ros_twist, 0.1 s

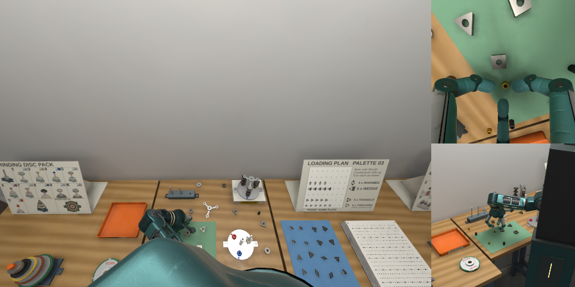R 102 355 888, 0 -1 -100, -99 11 0, 29, tips 0 -23 137, 20 12 137, -20 11 136. Base. Head 50 46. Camera 82 62 1729, 45 53 -72, 76 -65 0

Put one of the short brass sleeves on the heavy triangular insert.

twist: {linear: {x: -0.017, y: 0.020, z: -0.062}, angular: {x: 0.00, y: 0.00, z: 0.00}}
gripper: {position: 0.030}
thumb: {thumb_x: 0.000, thumb_y: 0.000, thumb_z: 0.000}
index: {index_x: 0.000, index_y: 0.000, index_z: 0.000}
middle: {middle_x: 0.000, middle_y: 0.000, middle_z: 0.000}
cmd_vel: {linear: {x: 0.000, y: 0.000}, angular: {z: 0.00}}
head: {pan: 0.00, tilt: 0.00}
